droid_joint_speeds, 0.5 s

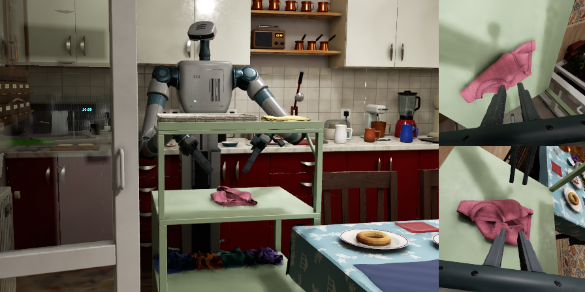R joints 26 14 -17 99 -131 85 -71, 658 -79 933, 32 59 -74, 92 0 40, 26. L joints 36 31 -42 101 58 -67 125, 657 89 933, 33 -56 -76, 92 0 40, 26. Torso joints 835. Base. Camera 2793 -467 1301, -97 20 -12, 20 98 1

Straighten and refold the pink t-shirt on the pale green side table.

[-0.05, 0.03, 0.00, 0.19, -0.02, 0.16, 0.15, 0.80, -0.03, 0.05, 0.00, 0.19, -0.04, -0.14, 0.18, 0.80, -0.001, 0.000, 0.000, 0.000]
